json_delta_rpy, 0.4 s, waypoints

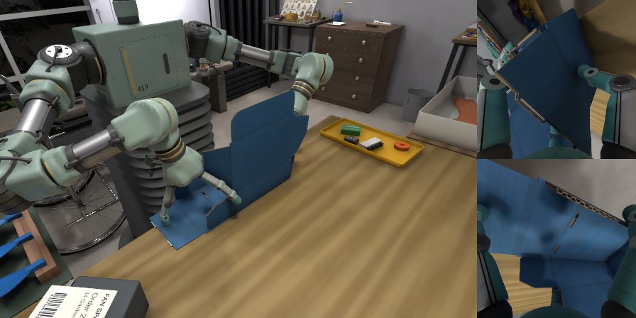R 459 -120 36, 5 31 -95, 14 94 31, 142, tips 0 -99 136, 85 49 137, -85 49 136. L 477 114 90, -4 -73 -68, 3 68 -74, 70, tips 0 43 146, 37 -22 147, -37 -22 146. Base. Camera 904 -401 485, -61 56 -56, 70 71 -5

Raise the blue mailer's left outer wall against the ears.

{"right": {"position": {"x": -0.6, "y": -0.5, "z": -11.6}, "rotation": {"roll": 3.0, "pitch": 0.1, "yaw": 0.0}, "thumb": {"thumb_x": 0.0, "thumb_y": -3.1, "thumb_z": -1.3}, "index": {"index_x": -2.2, "index_y": 1.2, "index_z": 0.7}, "middle": {"middle_x": 3.0, "middle_y": 0.1, "middle_z": 1.1}}, "left": {"position": {"x": 1.2, "y": -14.8, "z": -14.3}, "rotation": {"roll": 26.7, "pitch": -1.0, "yaw": 0.1}, "grip": 0.50, "thumb": {"thumb_x": 0.0, "thumb_y": -0.2, "thumb_z": 0.2}, "index": {"index_x": 0.5, "index_y": 0.2, "index_z": -0.2}, "middle": {"middle_x": -0.4, "middle_y": -0.5, "middle_z": 0.0}}, "base": {"forward": 0.0, "left": 0.1, "turn_left": 0.0}}
